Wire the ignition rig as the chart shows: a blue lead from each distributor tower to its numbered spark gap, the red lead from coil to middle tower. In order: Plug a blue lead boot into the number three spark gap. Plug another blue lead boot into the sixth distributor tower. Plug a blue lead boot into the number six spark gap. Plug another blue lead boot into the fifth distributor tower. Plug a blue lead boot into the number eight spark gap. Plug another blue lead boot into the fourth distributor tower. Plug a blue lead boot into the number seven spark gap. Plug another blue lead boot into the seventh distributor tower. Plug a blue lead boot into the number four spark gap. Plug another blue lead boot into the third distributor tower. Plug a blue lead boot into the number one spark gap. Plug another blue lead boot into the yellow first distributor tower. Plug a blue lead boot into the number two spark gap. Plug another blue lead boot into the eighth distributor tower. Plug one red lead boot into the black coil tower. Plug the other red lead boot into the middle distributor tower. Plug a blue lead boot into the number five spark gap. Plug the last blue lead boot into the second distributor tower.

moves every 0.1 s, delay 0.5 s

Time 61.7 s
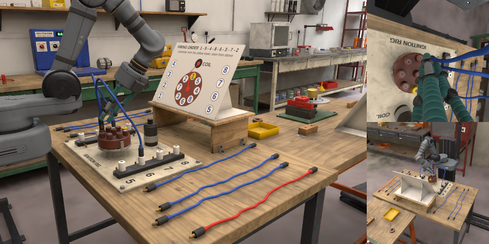C516 R434568506441581498420441488018e437468490

R502503500
R501504499
R500505499
R500505500
R500505500
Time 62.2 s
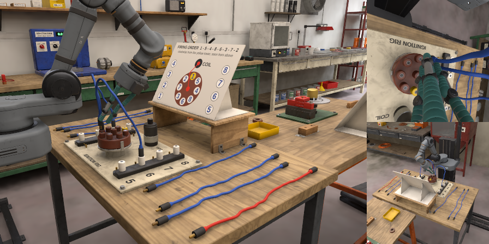C516 R434568506441581498420441488018e437469490

R500506500
R500506500
R500504500
hold
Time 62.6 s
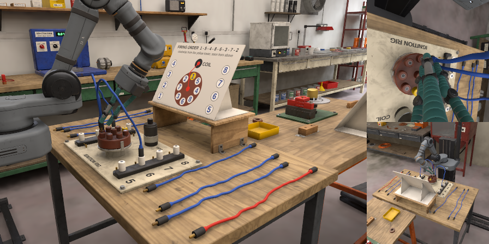C516 R434570506441580498420441488018e438469490

hold
hold
R501505500
R501509500
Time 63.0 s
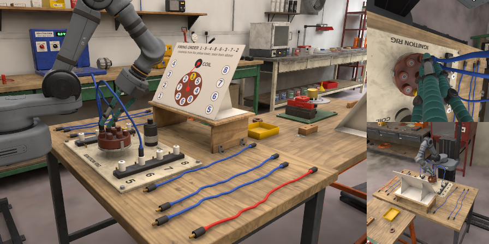C516 R434572506441580498420441488019e440470491

R501511500
R501511500
R501511500500499498500
R501510499
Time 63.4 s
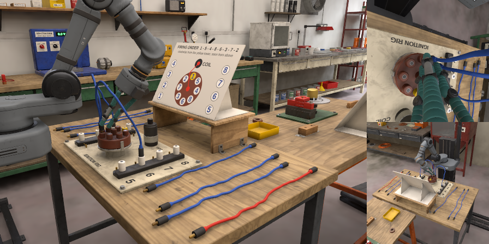C516 R434572506441580498420441488019e440470491

hold
hold
R500510499
hold
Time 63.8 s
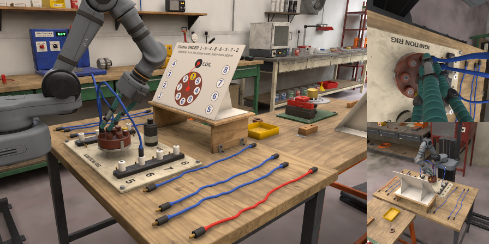C516 R434575506439579498421439488019e443471492

hold
hold
hold
hold
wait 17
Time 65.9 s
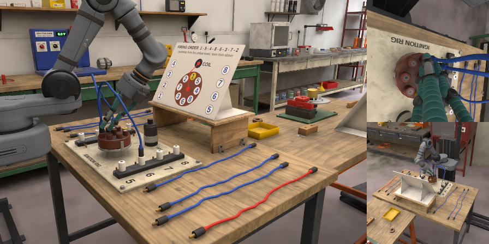C516 R434575506439579498421439488019e443472492

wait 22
R500511499500499496500
R500511499500499495500
R500509499500498495500
R500508499500498496510
R500508499500499497507
hold
hold
hold
hold
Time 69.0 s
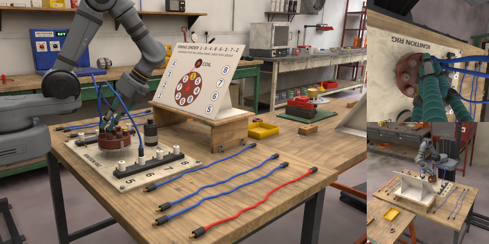C516 R434575506441581498420441488019e442471492

hold
R500499500
R501498500
R505493500
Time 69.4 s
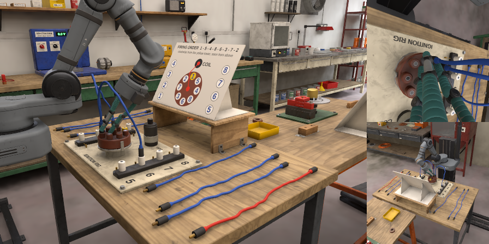C516 R434577506443582498419443487026e441471492

R510487500500500500510
R516477500
R523470500500499500500
R536470496501495500500
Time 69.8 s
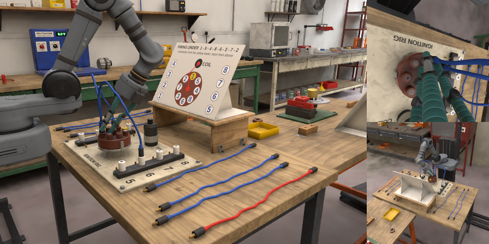C516 R434577506443582498419443487026e441471492

R548477490503490501500
R554492483505485501500
R555506476507481501500
R553513470507478502500
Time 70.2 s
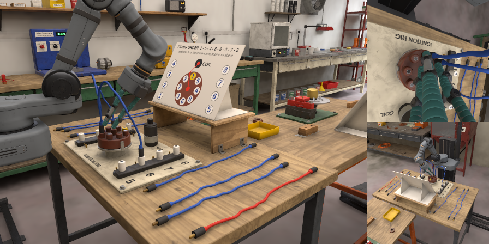C516 R439570506443582498419443487031e440470490

R549516464507478502500
R545517459508478502500
R542517454508478502500
R539517451507478503500
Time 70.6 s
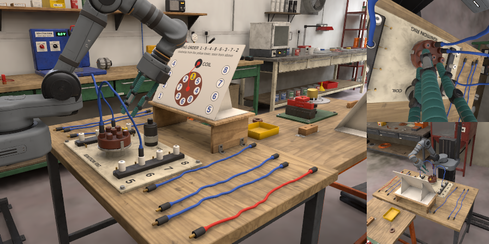C516 R458561502444583494421445473036e449474488

R536517450506478503500
R532518448506478504500
R529517445507478504500
R525517443507478505500
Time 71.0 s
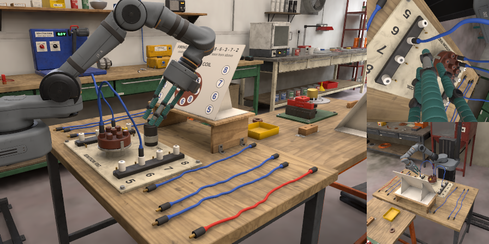C516 R479567488444582485437447444036e466486483

R521517441506478506500
R517516440506478506500
R512515440506478506500
R507513446505481506500
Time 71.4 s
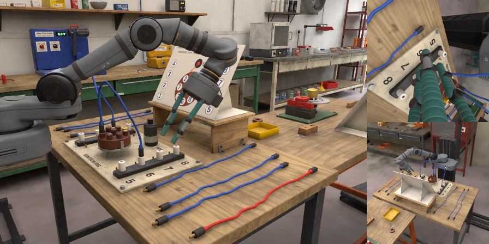C516 R495574466446581476462451421036e478500475

R504511456504485505500
R503508468503489504500
R501505479501492503500
R500503489500496501500
